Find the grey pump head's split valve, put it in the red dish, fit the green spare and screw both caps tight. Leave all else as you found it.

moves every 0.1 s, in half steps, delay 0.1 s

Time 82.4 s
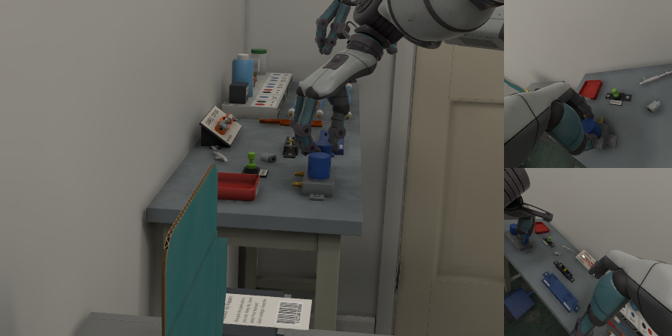C515 R559556693500600500402500482119t521486652i530630654m506630655e616551797 L535588608500600500581500558033t522470653i534417655m509416654e614505526

L500498500502570499500m500497500
L502496499502582499500t500501500e552520432
L501496497503590501500t500499500e553526434
L501496497503586501500t499499500e548514446
L499496498503578501500i500501500
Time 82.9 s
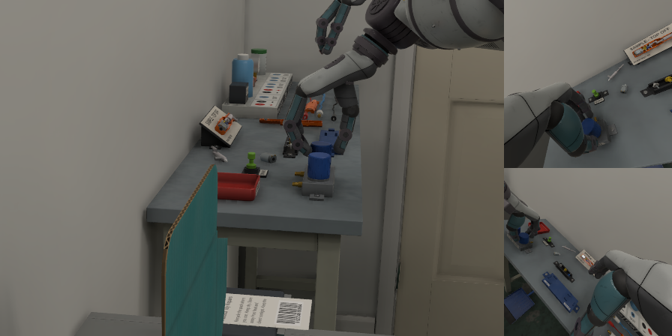C515 R560556693500600500402500482119t521486652i530630654m506630655e616551797 L535588608501600499600499493039t522472653i534412655m509412654e626509512

L498494501504572500500e526522467
L497498499504568500500
L497498499503566501500
L497498499503566501500e494570483
L498498501502568499500e484592486
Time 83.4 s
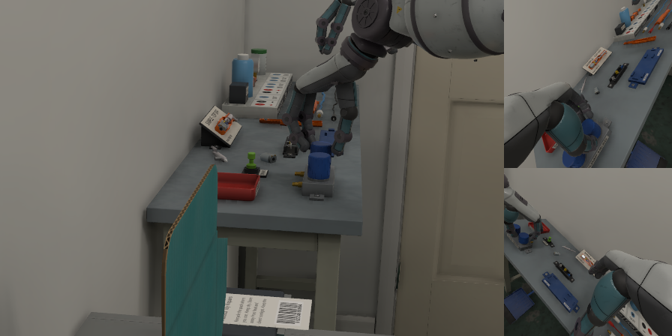C515 R560556693500600500402500482119t521486652i530630654m506630655e616551797 L535587608499600499576500435039t521472653i534413655m509413654e628519505

L499500498502568499500
L499500498503570498500
L500498500501576497500
L498500501501584497500e450546541
L497500502501592497500
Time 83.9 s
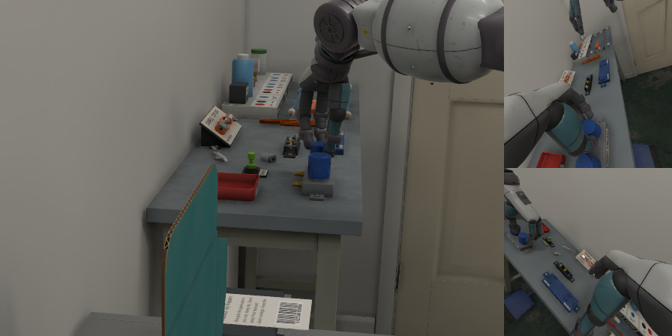C515 R560556693500600500402500482119t521486652i530630654m506630655e615551797 L535587607499600499521500402038t521472653i534413655m509413654e620536509

L497500502501600497500e429524575
Re499502498 L498498501499604498500
L499498503499604498500e432498590
L499502503499604498500e433488597
L498500501497604499500
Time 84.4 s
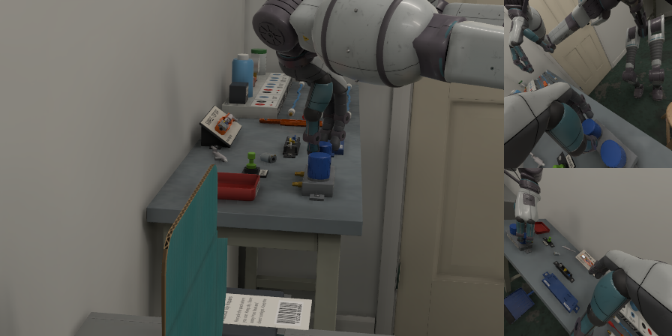C515 R560556693500600500402500482119t521486652i530630654m506630655e615552796 L535588607499600501435500424038t521472653i534413655m509413654e603539530

L499500503497604499500e450462593
L499504503496606498500e462420593
L499498503496596498500e475394584
L501498502496580500500e490404566
L501498497496556500500
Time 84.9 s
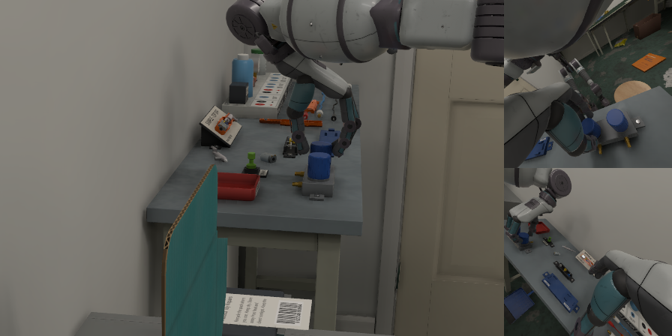C515 R560556693500600500402500482119t521486652i530630654m506630655e615552796 L534589608500600501400500504038t521472653i534413655m509413654e595522550

L501496497497528499500e497476521
hold
hold
hold
L498500501t500496500i500505500m500503500
